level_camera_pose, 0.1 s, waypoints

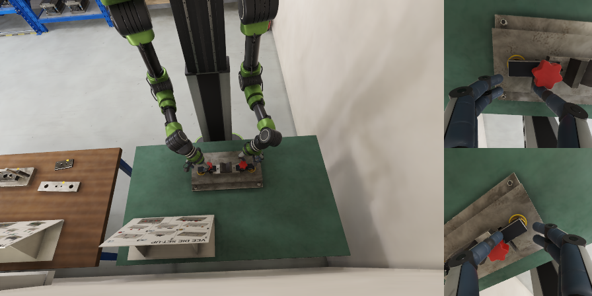R -182 1027 447, 0 100 0, -91 0 42, 49, tips 0 -34 146, 12 32 147, -12 32 147. L 88 1029 482, 0 100 1, -100 0 -1, 50, tips 0 35 145, 12 -33 147, -12 -32 147. Base. Camera 1997, -5 88 47, 100 6 0
R454757362500600500409500542049t500500500i500500500m500500500 L522757370500600501400500499050t500500500i500500500m500500500 B500500500

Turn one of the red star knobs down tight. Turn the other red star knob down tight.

R454757367500600500403500524044t500504499m500499500 L525757365500600501402500480044t500493499
